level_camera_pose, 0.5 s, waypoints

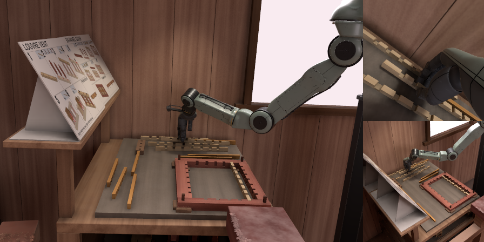R 31 539 1713, 0 100 0, -5 0 100, 7, tips 19 43 148, 31 69 150, 9 69 150, -13 48 75. Base. Camera 592, 1 26 97, 100 -5 0
R508635678500600500495500600007t500500500i500500500m500500500r500500500 B500500500

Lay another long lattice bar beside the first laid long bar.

R513626662499600500470499595000t501509498i499496499m500496497r500501495
